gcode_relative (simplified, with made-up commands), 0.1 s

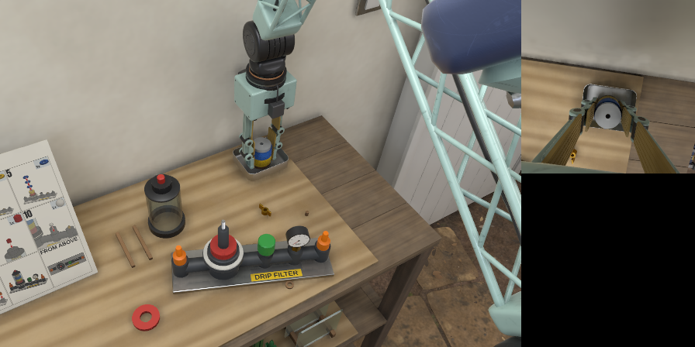R 807 -79 882, -1 0 -100, 0 -100 0, 52. Base. Camera 42 434 1805, 56 -38 -73, -51 -86 5

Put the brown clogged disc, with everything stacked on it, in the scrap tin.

G91 G1 X-0.1 Y-0.1 Z-0.3 A0.0 B0.0 C0.0 S42.8
